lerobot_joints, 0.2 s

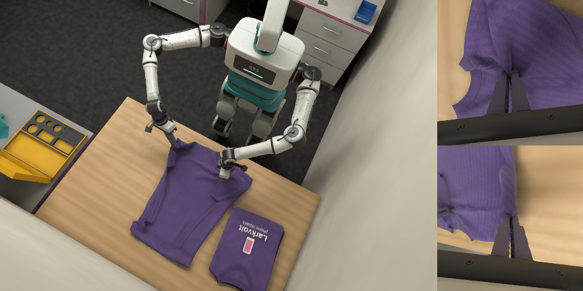R joints 87 52 -101 88 -73 59 -138, 526 -211 903, 9 41 -91, -21 -88 -42, 4. L joints 89 14 -117 72 -84 63 -18, 526 83 817, 2 0 -100, 97 26 2, 6. Torso joints 396. Base. Camera 1095 210 2456, -39 -13 -91, -47 88 8
{"right_j1.pos": 87.2, "right_j2.pos": 52.1, "right_j3.pos": -101.0, "right_j4.pos": 88.3, "right_j5.pos": -72.7, "right_j6.pos": 58.8, "right_j7.pos": -137.6, "right_grip.pos": 3, "left_j1.pos": 88.7, "left_j2.pos": 14.0, "left_j3.pos": -116.7, "left_j4.pos": 72.2, "left_j5.pos": -83.6, "left_j6.pos": 63.3, "left_j7.pos": -17.9, "left_grip.pos": 5, "t1.pos": 396.0, "forward.pos": 0.0, "left.pos": 0.0, "turn_left.pos": 0.0}

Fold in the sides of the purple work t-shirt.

{"right_j1.pos": 87.2, "right_j2.pos": 52.1, "right_j3.pos": -100.9, "right_j4.pos": 88.2, "right_j5.pos": -72.7, "right_j6.pos": 58.8, "right_j7.pos": -137.6, "right_grip.pos": 4, "left_j1.pos": 88.5, "left_j2.pos": 13.9, "left_j3.pos": -116.7, "left_j4.pos": 71.6, "left_j5.pos": -83.6, "left_j6.pos": 63.3, "left_j7.pos": -18.4, "left_grip.pos": 6, "t1.pos": 396.0, "forward.pos": 0.1, "left.pos": 0.0, "turn_left.pos": 0.0}
